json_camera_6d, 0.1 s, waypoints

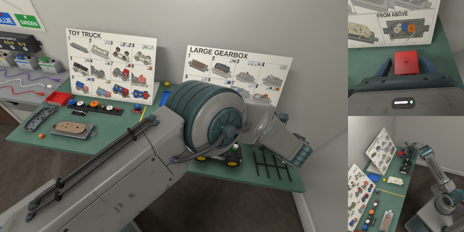R 338 73 647, 7 -11 99, 99 12 -5, 80. Camera 550, 5 -66 -75
{"arm": {"position": [0.338, 0.073, 0.647], "rotation": [0.114, -0.987, -0.116, 0.991, 0.121, -0.052], "gripper": 0.080}}

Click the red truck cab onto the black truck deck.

{"arm": {"position": [0.338, 0.073, 0.647], "rotation": [0.119, -0.987, -0.111, 0.990, 0.126, -0.058], "gripper": 0.080}}
